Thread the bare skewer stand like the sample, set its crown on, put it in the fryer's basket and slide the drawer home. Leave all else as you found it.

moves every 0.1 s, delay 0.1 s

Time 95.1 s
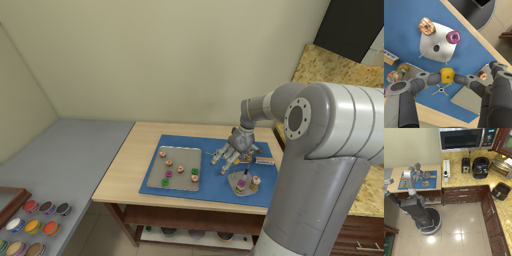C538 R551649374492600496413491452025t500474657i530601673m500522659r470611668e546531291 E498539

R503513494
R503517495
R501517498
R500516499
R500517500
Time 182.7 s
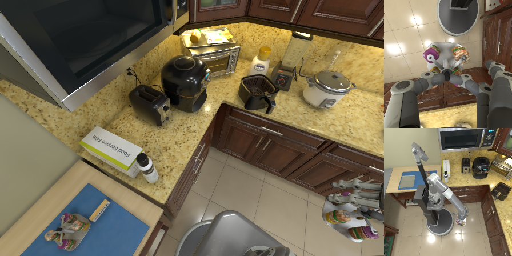C553 R638643271496600503424495565006t500482658i530594676m500512660r470594677e561521235 E537554

B572499490
B571499491
B570499491
B568500492
B566500491
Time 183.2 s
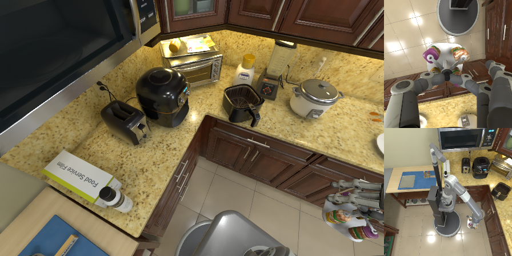C553 R638643271496600503424495565006t500482658i530594676m500512660r470594677e561521235 E537554

B563499490
B559499490
B556500493
B551500494
B546500493
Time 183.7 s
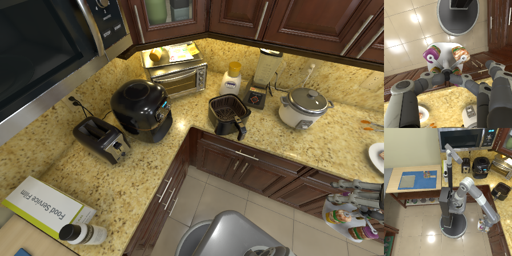C553 R638643271496600503424495565006t500482658i530594676m500512660r470594677e561521236 E537554

B540500494
B534500495
B528500495
B521500496
B515500498
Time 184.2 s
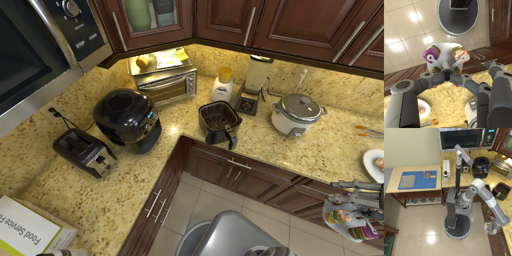C553 R638643270496600503424495565006t500482658i530594676m500512660r470594677e562521237 E537554

B508500499
hold
hold
R496497503500499500500
R494498508500498500500
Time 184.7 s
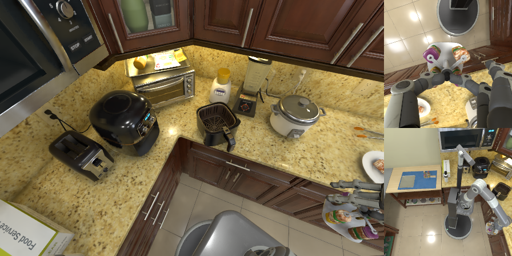C553 R638642271496600503424495565006t500482658i530594676m500512660r470594677e563521239 E537554

R488498516500496500500
R482498524500495500500
R476499532500493500500
R471500538500491500500
R469500541500490500500
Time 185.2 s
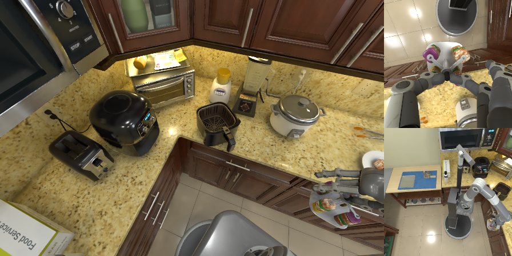C553 R629643283496600503418495557006t500482658i530594676m500512660r470594677e561520239 E537554

R468500542501490500500
R468500542501490500500
R468501542501490500500
R468500543501490500500
R468500543500491500500
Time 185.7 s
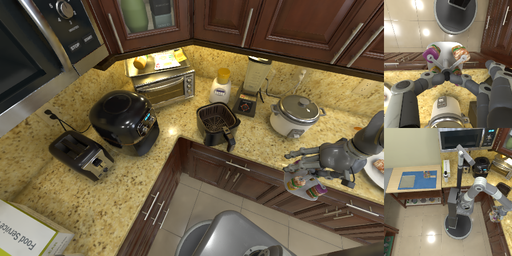C553 R610645309496600502408495539006t500482658i530594676m500512660r470594677e560521245 E537554

R468500543500491500500
R468500542501490501500
R468500542501490501500
R468500542501490500500
R468500542501490500500
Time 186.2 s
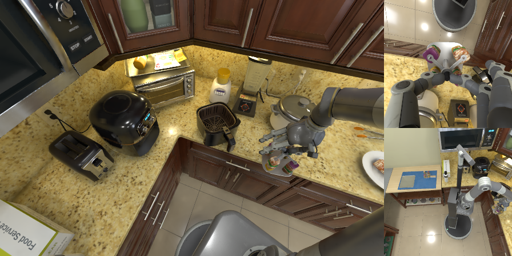C553 R594647331495600501403495523006t500482658i530594676m500512660r470594677e562523254 E537554

R468500542501490500500
R468500542501490500500
R468500542501490500500
R468500542500491500500
R468500542500490500500
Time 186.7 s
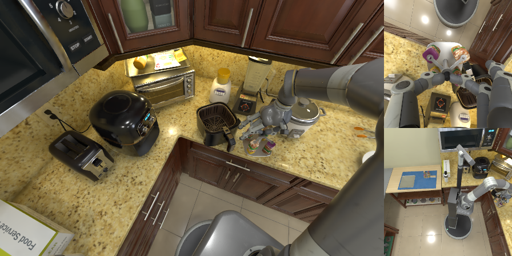C553 R577649354495600500400495504006t500482658i530594676m500512660r470594677e564529269 E537554

R469500542501490500500
R469499542501490500500
R468499542501490500500
R468500542501490500500
R468500542501490500500
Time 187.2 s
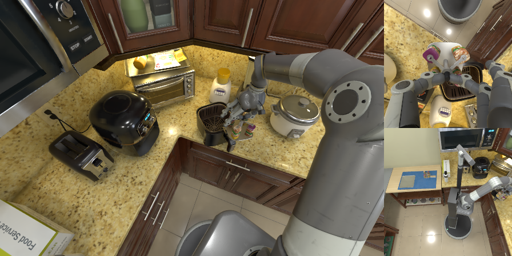C553 R559650378495600498401495485006t500482658i530594676m500512660r470594677e563539287 E537554

R468500542501491500500e486527533
R469500541501491500500e484530532
R470499539501491500500e484532530
R475498533501492500500e486529525
R481498526502494500500e488524520
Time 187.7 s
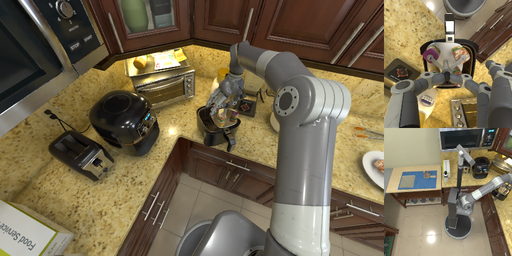C553 R542652400495600497406495468006t500482658i530594676m500512660r470594677e556556305 E537554

R488497517502496500500e491517514
R493497510501498500500
R497496504501499500500
hold
hold
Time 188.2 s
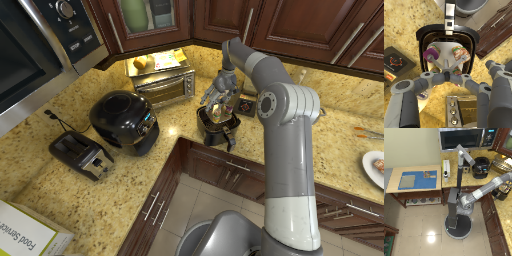C553 R537653408495600498408495462006t500482658i530594676m500512660r470594677e552565312 E537554

hold
hold
hold
hold
R501495499
